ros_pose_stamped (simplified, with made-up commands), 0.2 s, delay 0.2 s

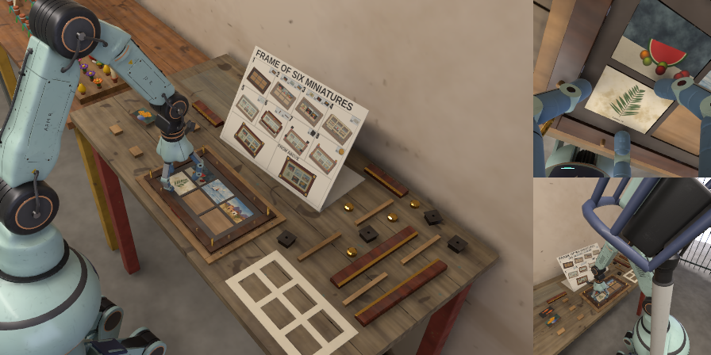R 365 -45 32, 0 1 -100, -27 -96 -1, 68, tips 0 -42 147, 37 21 146, -36 21 147. Base. Camera -368 -892 1075, 58 43 -69, 61 -80 1
pose: {position: {x: 0.3646, y: -0.0447, z: 0.0322}, orientation: {x: -0.990, y: 0.138, z: 0.000, w: 0.004}}
gripper: {position: 0.0681}
thumb: {thumb_x: 0.0000, thumb_y: -0.0415, thumb_z: 0.1467}
index: {index_x: 0.0370, index_y: 0.0215, index_z: 0.1462}
middle: {middle_x: -0.0361, middle_y: 0.0210, middle_z: 0.1466}
base: {forward: 0.0000, left: 0.0000, turn_left: 0.000}

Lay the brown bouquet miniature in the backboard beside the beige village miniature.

pose: {position: {x: 0.3961, y: 0.0199, z: 0.0588}, orientation: {x: -0.992, y: 0.123, z: -0.002, w: 0.004}}
gripper: {position: 0.0682}
thumb: {thumb_x: 0.0000, thumb_y: -0.0411, thumb_z: 0.1466}
index: {index_x: 0.0366, index_y: 0.0213, index_z: 0.1462}
middle: {middle_x: -0.0365, middle_y: 0.0213, middle_z: 0.1466}
base: {forward: 0.0000, left: -0.0001, turn_left: 0.000}
